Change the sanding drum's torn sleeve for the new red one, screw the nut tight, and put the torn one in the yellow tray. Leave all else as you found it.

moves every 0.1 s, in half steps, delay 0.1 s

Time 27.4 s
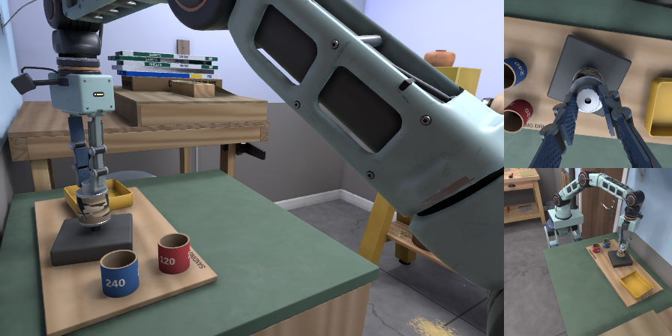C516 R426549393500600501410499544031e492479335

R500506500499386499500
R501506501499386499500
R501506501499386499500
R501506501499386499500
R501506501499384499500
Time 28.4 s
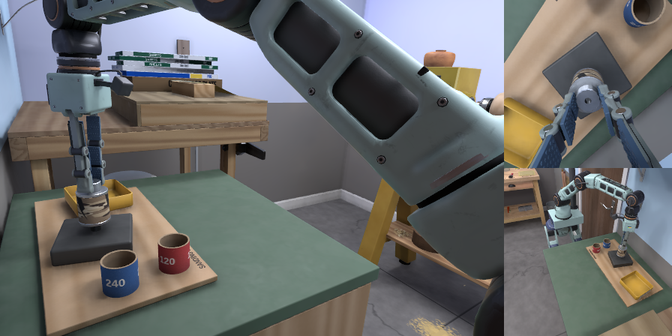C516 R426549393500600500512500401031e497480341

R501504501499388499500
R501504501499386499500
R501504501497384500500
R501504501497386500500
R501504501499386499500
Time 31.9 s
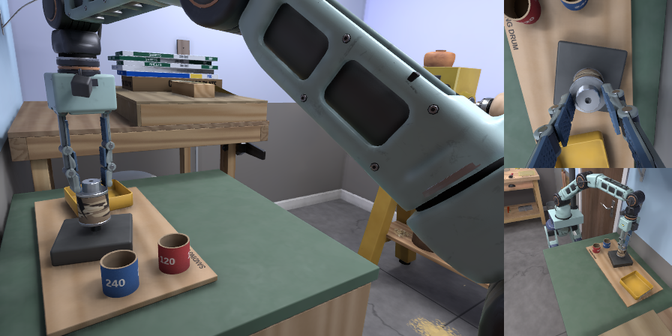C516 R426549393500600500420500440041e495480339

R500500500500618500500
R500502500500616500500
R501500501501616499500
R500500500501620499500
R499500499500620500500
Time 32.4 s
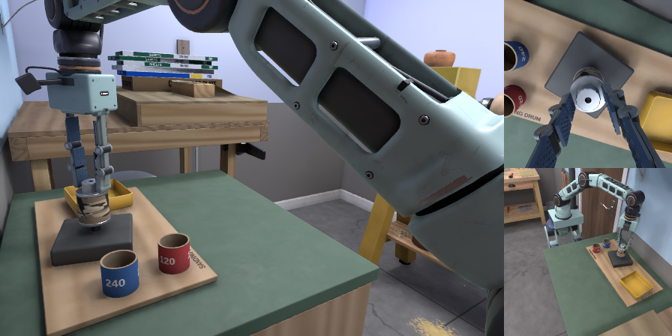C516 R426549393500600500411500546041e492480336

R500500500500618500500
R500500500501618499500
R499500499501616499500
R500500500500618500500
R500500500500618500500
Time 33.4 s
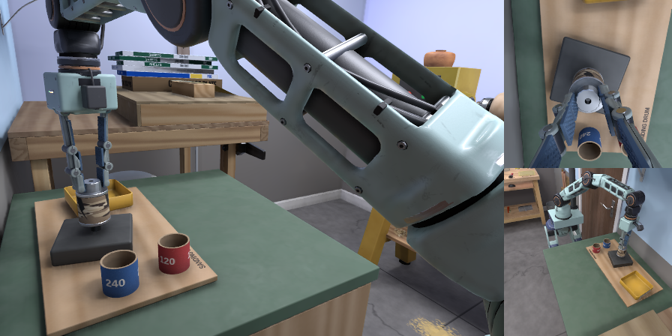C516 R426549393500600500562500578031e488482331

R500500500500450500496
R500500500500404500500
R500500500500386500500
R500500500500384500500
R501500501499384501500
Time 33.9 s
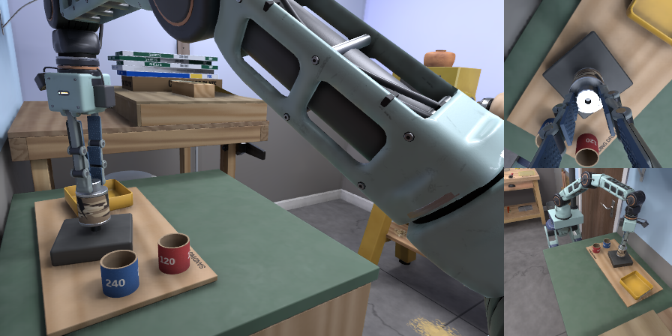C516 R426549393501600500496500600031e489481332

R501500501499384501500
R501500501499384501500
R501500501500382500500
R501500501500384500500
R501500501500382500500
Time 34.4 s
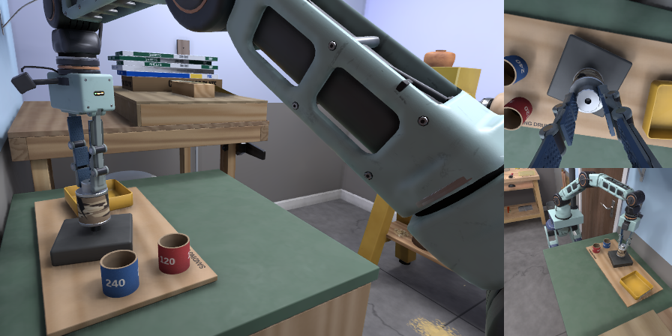C516 R426549393500600500409500541031e492480335

R501500501499382501500
R501500501499382501500
R501500501500384500500
R501500501500380500500
R501500501500382500500
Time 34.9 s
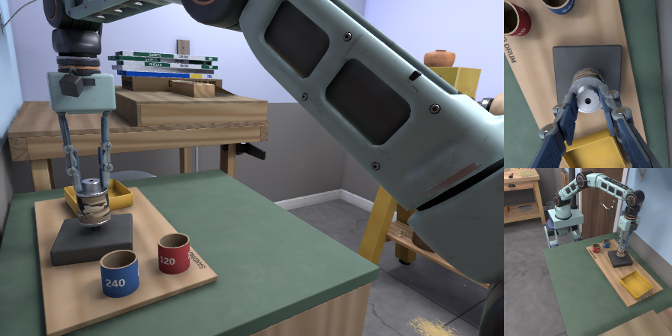C516 R426549393500600500424500436031e495479338

R501500501500382500500
R501500501499382499500
R501500501499382499500
R501500501499382501500
R501500501499382501500
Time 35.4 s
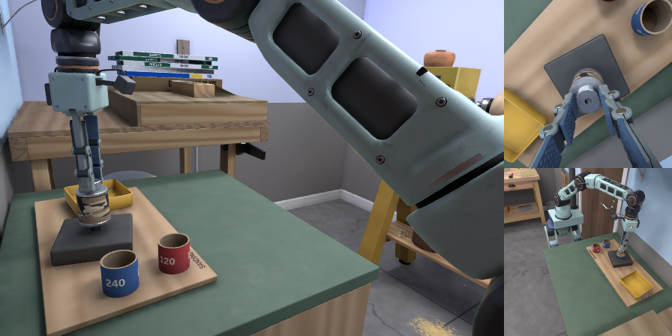C516 R426549393500600500525500403031e497480342

R501500501499384499500
R501502501499382499500
R501502501497382500500
R501502501499382501500
R501502501500384500500
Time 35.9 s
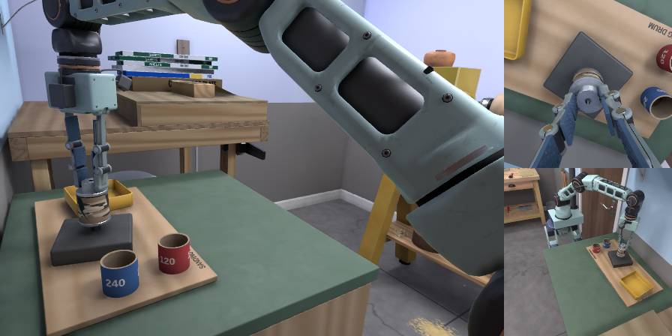C516 R426549393500600500598500480031e500481345

R501502501500384500500
R501502501500382500500
R501502501500390500500
R501502501500432500500
R501502501500476500500
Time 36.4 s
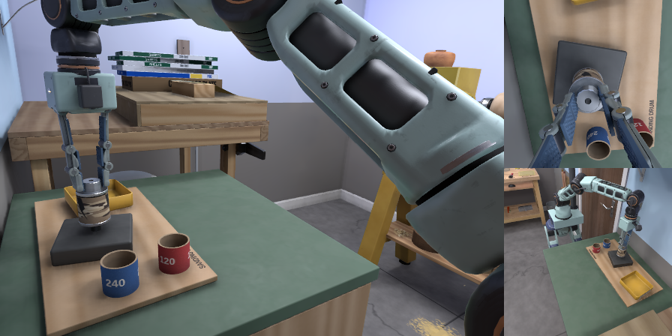C516 R426549393500600500567500574031e502483348

hold
hold
R501502501500500500510
hold
hold
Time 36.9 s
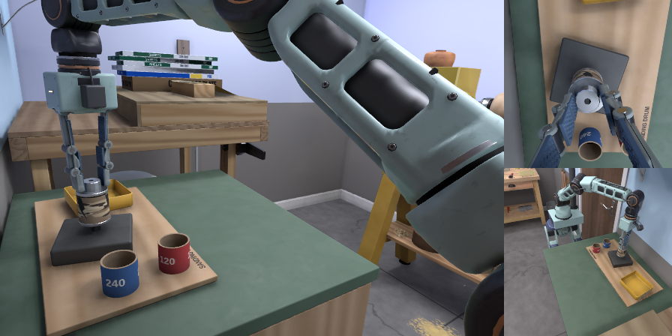C516 R426549393500600500563500577037e502483349

hold
R500500497500508500500
R500500500500550500500
R500500500500596500500
R499500499500612500500
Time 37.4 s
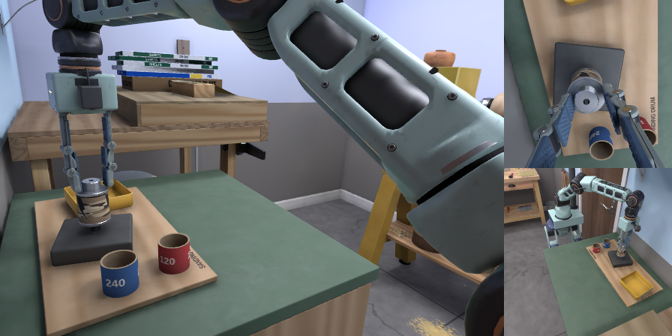C516 R426549393500600500581500558041e502482348

R499498499500616500500
R499498499500618500500
R500500500500618500500
R500500500501616499500
R500500500500616497500
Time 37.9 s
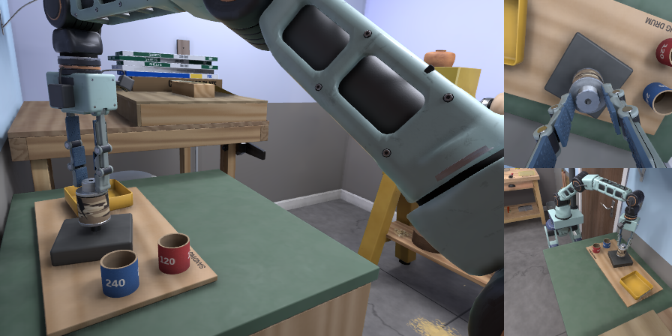C516 R426549393500600500588500453041e500481345

R500500500500618500500
R501500501500616500500
R500498500500618500500
R499500499501620499500
R499500499501618499500
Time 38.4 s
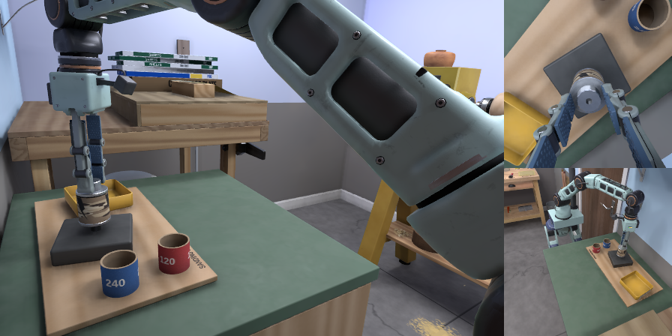C516 R426549393500600500496500400041e497480341

R500500500500618500500
R501500501500616500500
R500500500500616500500
R499500499500618500500
R500500500501616499500
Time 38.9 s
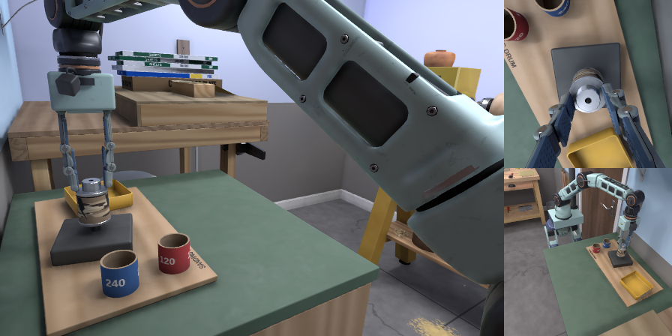C516 R426549393500600500408500460041e494480338

R500500500501616499500
R500500500500618500500
R500500500500620500500
R500500500500616500500
R500500500501618499500
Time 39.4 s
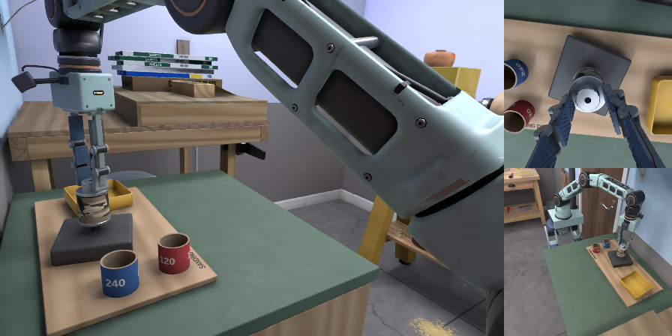C516 R426549393500600500424500565041e492480335

R500500500501616499500
R500500500500618500500
R500500500500616500500
R500500500501616499500
R499502499501610499486
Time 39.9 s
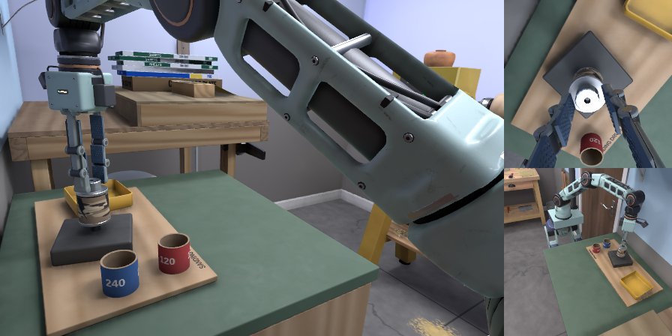C516 R426549393500600500524500597041e489481332

R499500499500570500500
hold
hold
R500500500500492500500
R500500500500450500500
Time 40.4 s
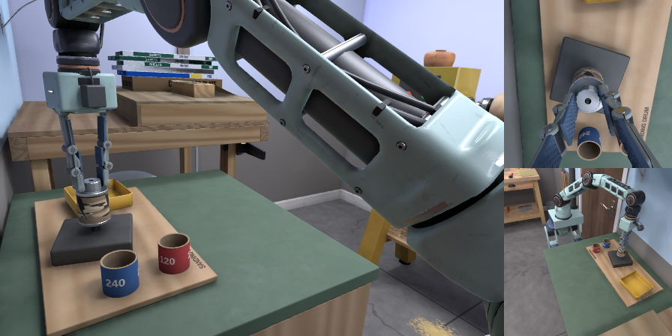C516 R426549393500600500561500579031e487482331

R500500500500406500500
R500500500499388501500
R500500500499384501500
R500500500499384501500
R500500500499384501500
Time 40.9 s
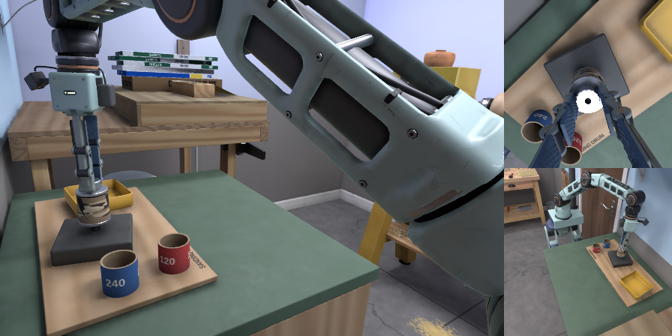C516 R426549393500600500474500597031e489481333

R500500500499382501500
R501500501499380501500
R501500501500384500500
R501500501500382500500
R501500501499382499500
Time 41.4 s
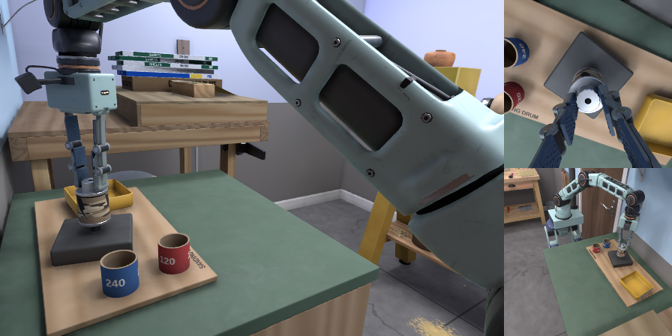C516 R426549393500600501405500531031e493479335

R501500501499382499500
R501500501500384500500
R501500501500384500500
R501500501500382500500
R501500501499384501500
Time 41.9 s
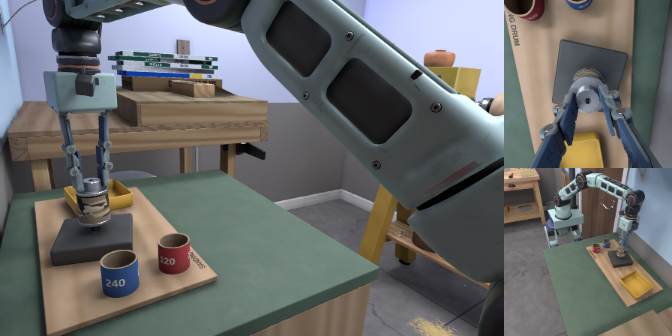C516 R426549393500600500440500420031e495479339

R501500501497384500500
R501500501499382499500
R501500501500382500500
R501500501499382501500
R501500501499382501500
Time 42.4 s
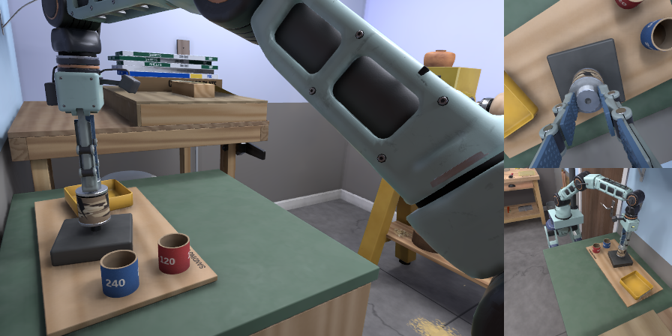C516 R426549393500600500546500411031e498480342

R501500501500384500500
R501500501500384500500
R501500501500382500500
R501500501500380500500
R501500501500384500500
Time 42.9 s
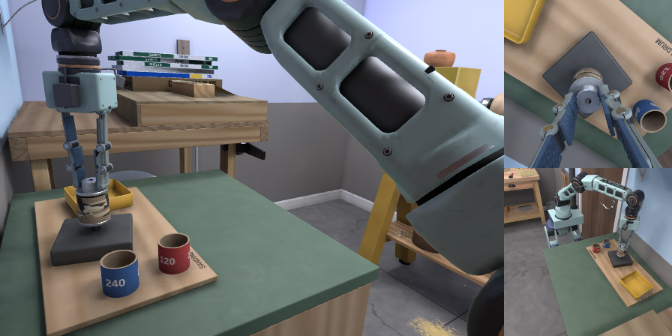C516 R426549393500600500600500501031e500481346

R501500501500382500500
R501500501499388499500
R501500501499432499500
R501500501500474500500
hold
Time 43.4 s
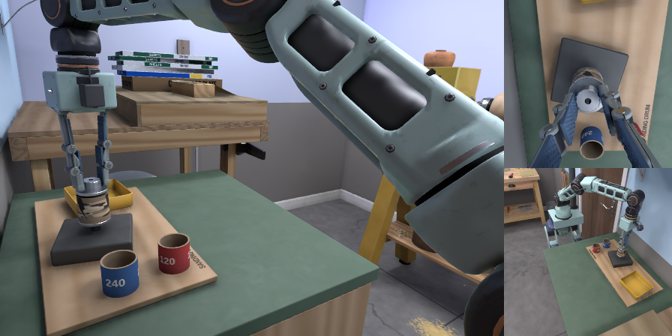C516 R426549393500600500564500577031e501483348

hold
R501500501500502500510
hold
hold
hold
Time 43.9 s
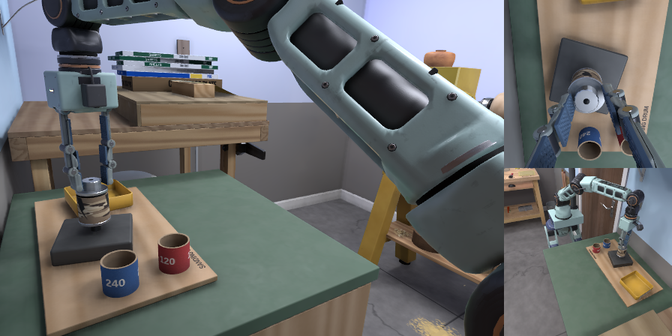C516 R426548393500600500564500577041e502483348

R500502500500508500500
R500500500500550500500
R499500499500594500500
R499500499500614500500
R499500499500618500500
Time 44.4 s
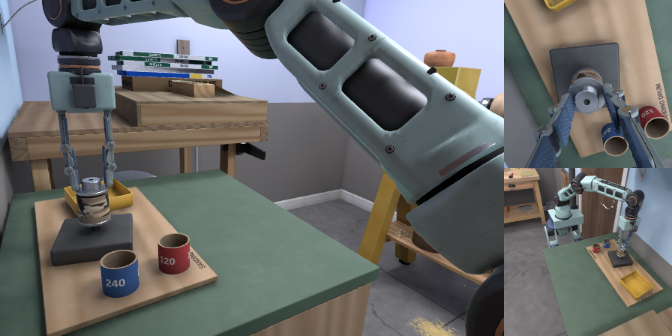C516 R426549393500600500592500539041e501482347

R500498500500618500500
R500498500501618499500
R500500500501618499500
R499500499500618500500
R500500500500616500500
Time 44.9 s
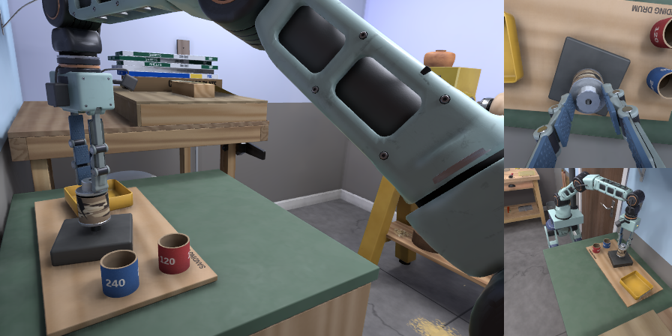C516 R426549393500600500575500434041e499481344

R500500500500618500500
R500500500501616499500
R501500499501618499500
R499500499500618500500
R500500500500618500500
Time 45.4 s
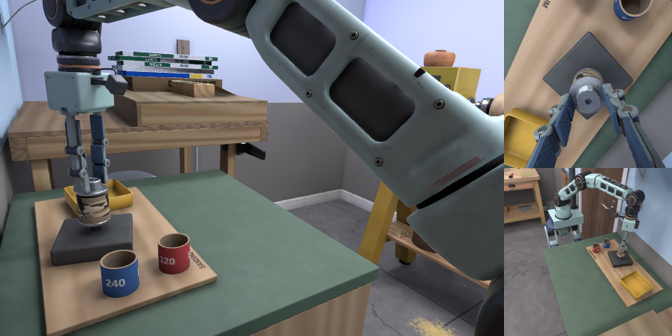C516 R426549393500600500473500404041e496480340

R501500501500616500500
R500500500500616500500
R499500499500616500500
R500502500501616499500
R500500500501616499500
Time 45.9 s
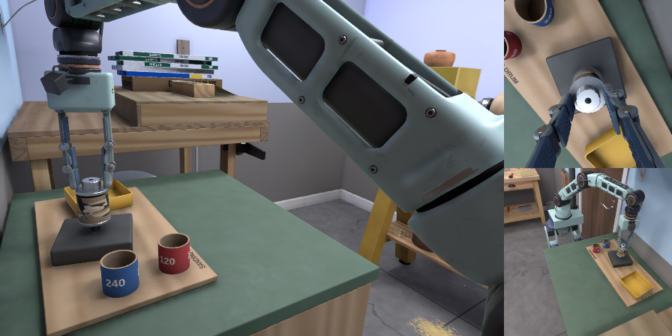C516 R426549393500600500402500481041e494479337

R500500500500618500500
R500500500500618500500
R500500500500618500500
R500500500500616500500
R500500500501618499500
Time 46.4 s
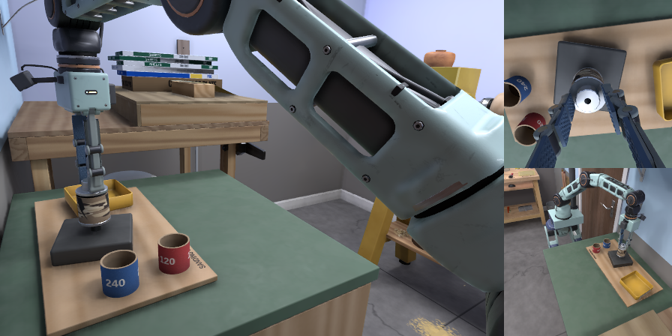C516 R426549393500600500432500573041e491480334

R500500500501618499500
R499500499500618500500
R500500500500616500500
R500500500500608500482
R500500500500566500500
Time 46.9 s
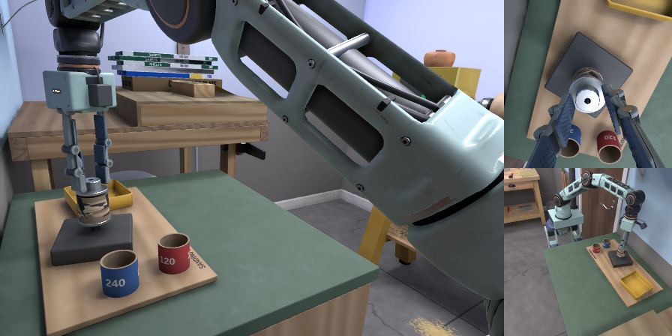C516 R426549393500600500545500589041e488481332

R500500500500524500500
R500500500
hold
hold
R500500500500492500500
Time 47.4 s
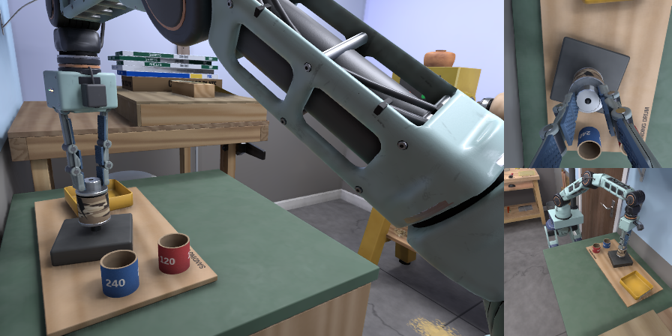C516 R426549393500600500562500579031e488482331

R500500500500450500500
R500500500500406500500
R500500500500386500500
R500500500500384500500
R500500500500382500500
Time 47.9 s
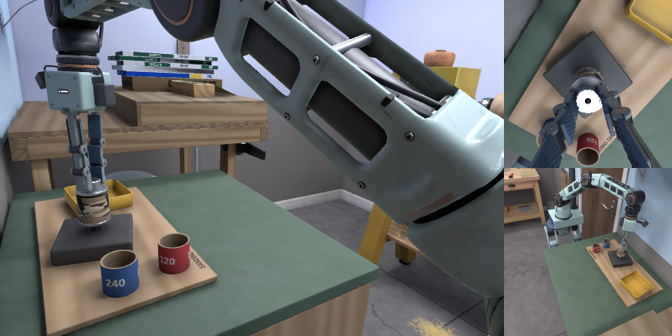C516 R426549393500600500497500600030e489481332

R500500500499382501500
R500500500499382501500
R500500500499382501500
R500500500500384500500
R501500501500384500500
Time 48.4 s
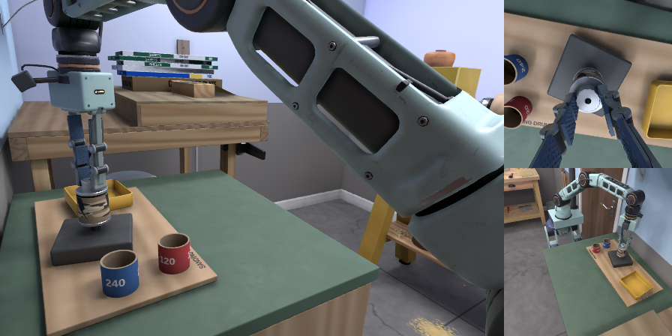C516 R426549393500600500409500541030e492480335

R501500501499380501500
R501500501497380500500
R501500501500384500500
R501500501500384500500
R501500501500380500500
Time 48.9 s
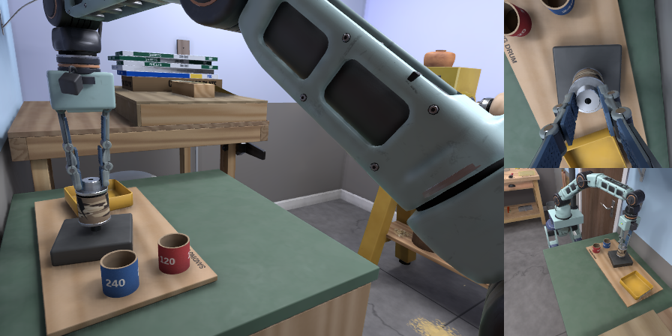C516 R426548393500600500423500436030e495479338

R501500501499382501500
R501500501499384501500
R501500501500382500500
R501500501499384499500
R501498501499384499500
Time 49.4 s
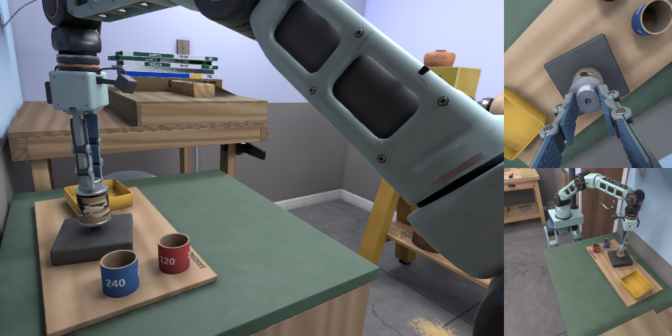C516 R426548393500600500524500403030e498479341

R501498501499380501500
R501496501497380500500
R501496501499382499500
R501494501500382500500
R501494501499382501500
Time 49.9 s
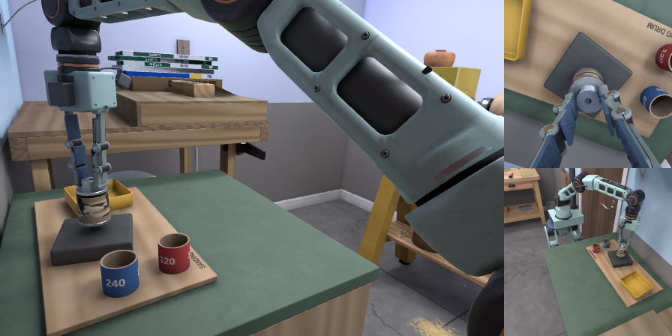C516 R426548393500600500598500479030e499481345

R501492501499380501500
R501492501500382500500
R501492501500392500500
R501492501499432501500
R501492501499478501500
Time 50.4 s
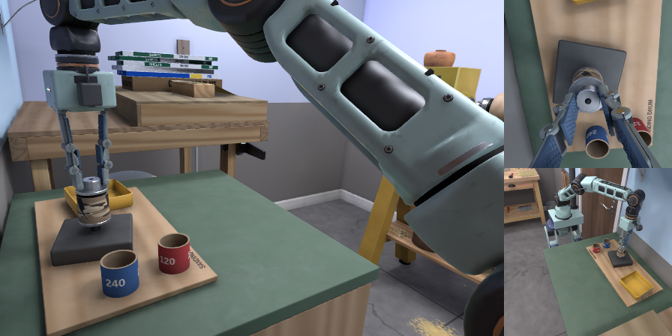C516 R426548393501600500567500575030e501483348

hold
R501492501501500501500
hold
hold
R501496501
R501500501500502500510
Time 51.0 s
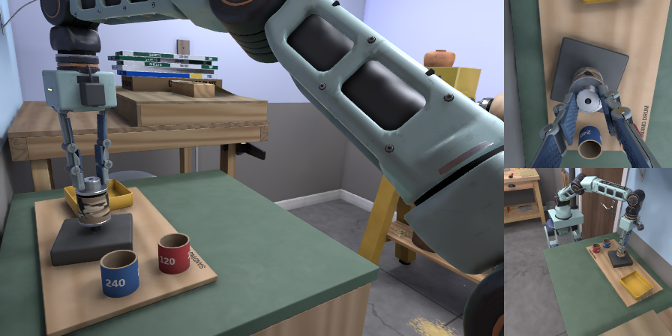C516 R426548393501600500563500578030e501483348

hold
hold
R501502499
R500502497500508500500
R499500499501550501500
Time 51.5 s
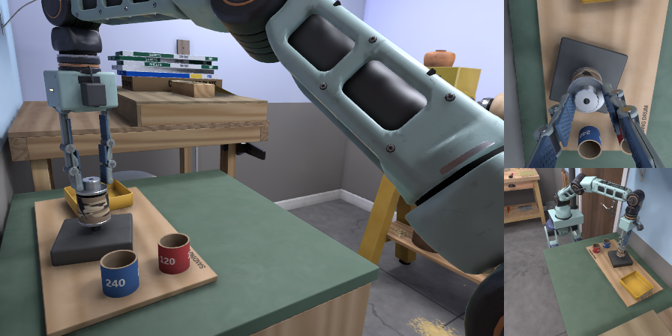C516 R426548393501600500563500577040e501483348

R499500499501594501500
R500500500500614500500
R500500500500620500500
R500500500500620500500
R499498499500618500500
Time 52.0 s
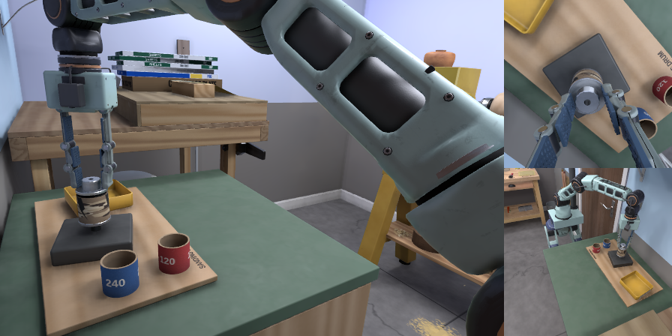C516 R426548393500600500600500495040e500481346

R499500499500618500500
R500500500501618499500
R500500500500618497500
R500500500500610500483
R500500500500568500500
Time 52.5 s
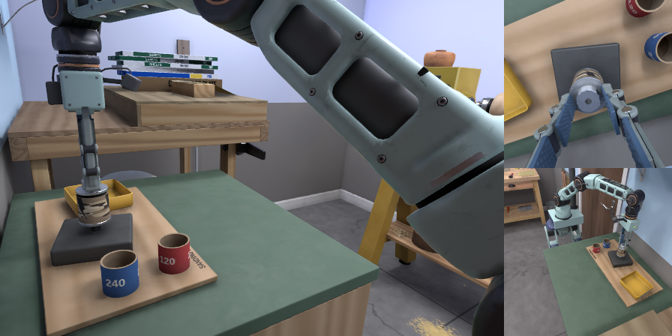C516 R426548393500600500540500408040e498481343

R501498499500526500500
hold
hold
hold
R499500501500490500500
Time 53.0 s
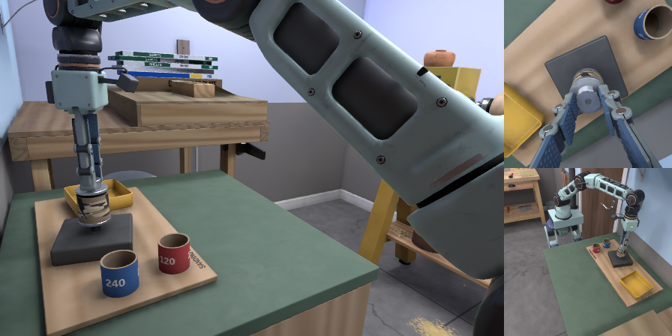C516 R426548393500600500520500402031e497480342

R499500501500448500500
R500498500500406500500
R500498500499386501500
R500496500499384501500
R500496500499380501500
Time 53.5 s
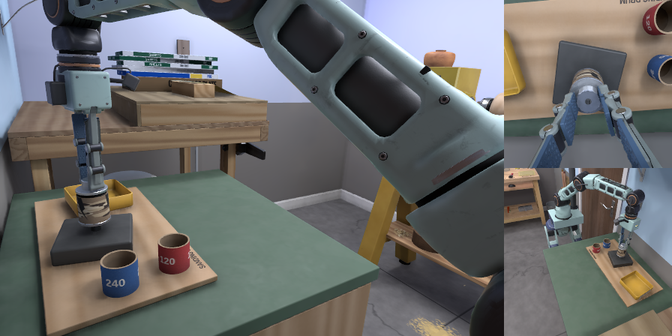C516 R426548393500600500578500438031e498480343

R500498500500380500500
R500498500500384500500
R500496500500384500500
R500496500499382501500
R501498499499388501500
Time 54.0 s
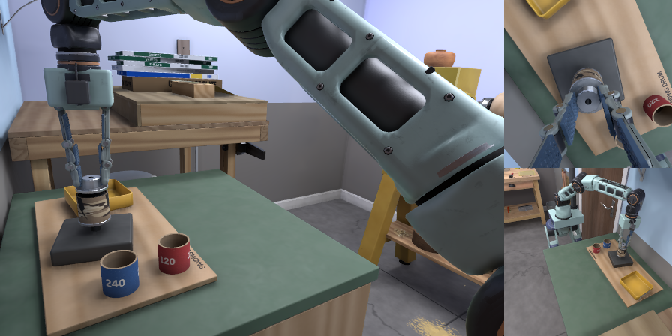C516 R426547393500600500589500545031e500482346

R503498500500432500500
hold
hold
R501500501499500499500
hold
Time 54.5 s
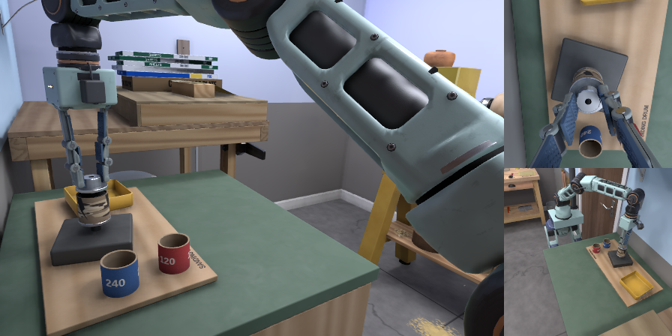C516 R426547393500600500563500577031e502482348

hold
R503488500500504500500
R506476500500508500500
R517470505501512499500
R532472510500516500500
